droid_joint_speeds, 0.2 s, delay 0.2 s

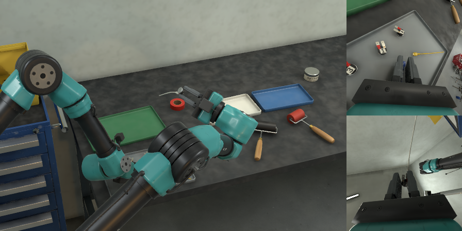R joints 5 50 82 -102 -101 3, 715 -116 356, -20 93 31, -69 9 -71, 17. L joints -23 55 114 37 -46 164, 637 23 29, 82 -8 -57, 7 -97 24, 10. Camera -371 -920 1291, 63 49 -60, 62 -78 1

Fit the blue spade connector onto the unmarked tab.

[0.00, 0.00, 0.00, 0.00, 0.00, 0.00, 1.00, -0.01, -0.02, 0.00, 0.02, 0.02, -0.02, 1.00]
